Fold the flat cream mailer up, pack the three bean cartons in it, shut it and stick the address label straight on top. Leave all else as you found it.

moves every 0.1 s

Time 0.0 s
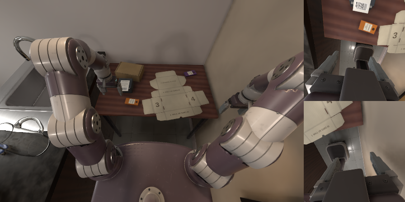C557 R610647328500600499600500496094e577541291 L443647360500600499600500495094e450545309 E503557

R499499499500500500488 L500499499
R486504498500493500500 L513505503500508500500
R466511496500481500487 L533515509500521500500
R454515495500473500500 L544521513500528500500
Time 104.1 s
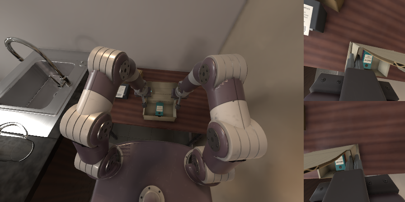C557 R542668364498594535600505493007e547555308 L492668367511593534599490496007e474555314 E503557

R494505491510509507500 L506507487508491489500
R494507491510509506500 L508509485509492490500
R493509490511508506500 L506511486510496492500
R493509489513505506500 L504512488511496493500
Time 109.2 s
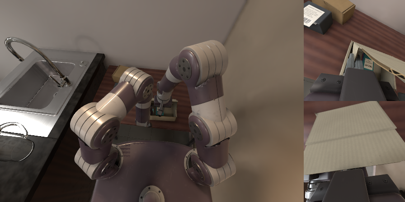C557 R517664339500600500600500495000e531547307 L494678358505565576599485506006e491572313 E503557

R501506501
R503512502500501500500
R502513500
R500509497 L500499499500500499526
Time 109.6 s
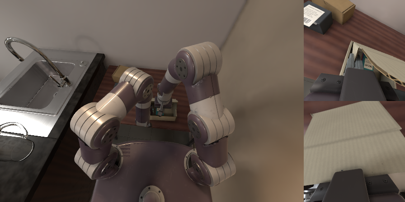C557 R518669339500600500600500494000e531550311 L493678358505565576599485506006e491572313 E503557

R500505497 L500499499
R500502498500500500500
hold
hold
hold
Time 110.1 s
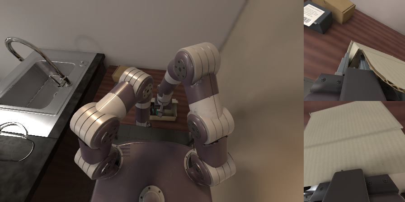C557 R518670339500600500600500494000e530550311 L494678358505565576599485506032e491572313 E503557

L500497497
L499487486
L496478474500501501503
L481479476498504503500
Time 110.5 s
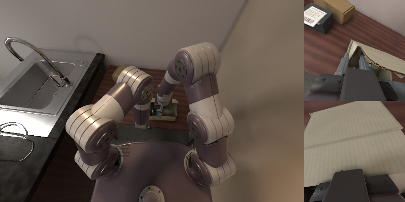C557 R518670339500600500600500494000e530550311 L493673352506565576599485505035e490567308 E503557

L464486485495508505507
L454493494492511506500
L453497501488512507516
L469503511481507506500
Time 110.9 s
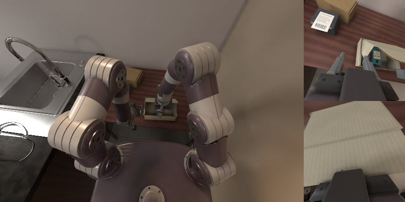C557 R518670339500600500600500494000e530550311 L475669349511574566599493491058e469557311 E503557

L487507518475501506517
L497508522472499506500
L501508522471498506516
L500508521471498505500
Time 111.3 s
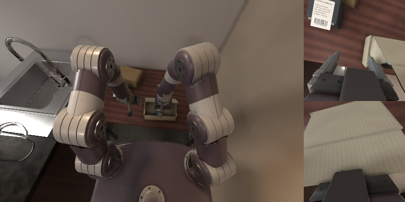C557 R518670339500600500600500494000e530550311 L471673359505595531600497493091e465554316 E503557

L501511522473499503500
L505523525480500499500
L512533525488500494500
L509524516495500494500
